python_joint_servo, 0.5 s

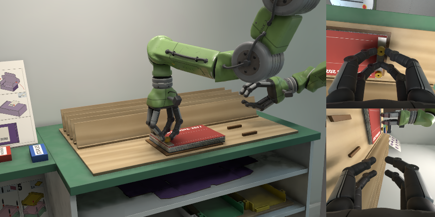R joints 14 -22 46 42 -132 101 33, 445 -37 931, 26 94 -21, 1 22 98, 19, tips 18 -17 147, 18 17 147, -18 17 147, -18 -18 147. L joints 23 -23 37 83 139 120 31, 376 320 875, 0 0 -100, -7 100 0, 13, tips 19 15 146, 18 -14 146, -18 -4 146, -18 6 145. Torso joints 847. Base. Camera -650 799 1257, 88 -41 -25, -43 -90 -3
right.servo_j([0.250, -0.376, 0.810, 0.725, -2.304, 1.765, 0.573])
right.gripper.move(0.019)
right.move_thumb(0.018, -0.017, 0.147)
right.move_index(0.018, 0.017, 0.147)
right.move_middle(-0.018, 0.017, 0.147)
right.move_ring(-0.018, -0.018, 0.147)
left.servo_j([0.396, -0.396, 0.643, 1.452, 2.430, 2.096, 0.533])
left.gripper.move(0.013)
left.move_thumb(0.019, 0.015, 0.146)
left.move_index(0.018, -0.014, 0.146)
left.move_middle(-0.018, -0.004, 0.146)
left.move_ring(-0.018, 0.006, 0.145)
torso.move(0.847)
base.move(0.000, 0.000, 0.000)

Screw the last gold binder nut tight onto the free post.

right.servo_j([0.250, -0.375, 0.809, 0.725, -2.304, 1.765, 0.573])
right.move_thumb(0.018, -0.017, 0.146)
right.move_index(0.018, 0.018, 0.147)
right.move_ring(-0.018, -0.017, 0.147)
left.servo_j([0.354, -0.503, 0.763, 1.411, 2.446, 2.062, -0.592])
left.gripper.move(0.000)
left.move_thumb(0.018, -0.001, 0.138)
left.move_index(0.018, 0.010, 0.134)
left.move_middle(-0.018, 0.020, 0.132)
left.move_ring(-0.018, -0.018, 0.132)
